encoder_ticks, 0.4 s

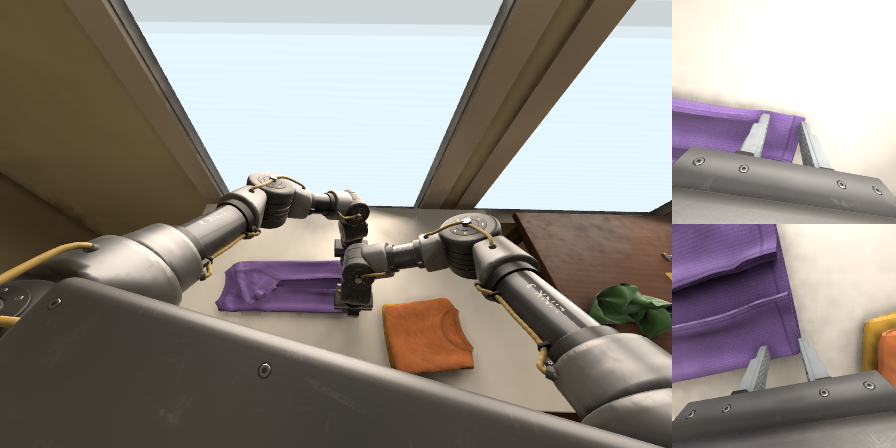R joints 64 -8 -120 88 -62 -27 -5, 334 20 20, 5 1 -100, 21 -98 0, 41. L joints 64 2 -104 60 -65 -12 -21, 494 61 19, -5 -1 -100, 21 -98 0, 40. Torso joints 879. Base. Head 14 54. Camera 121 18 785, 56 14 -81, 25 -97 0
2778,1957,677,3049,1339,1736,1987,41,2773,2075,862,2726,1313,1910,1813,40,879,0,0,2048,2210,2667

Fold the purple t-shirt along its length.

2772,1956,674,3035,1347,1739,1974,40,2768,2069,858,2713,1316,1905,1814,40,879,0,0,2048,2211,2667
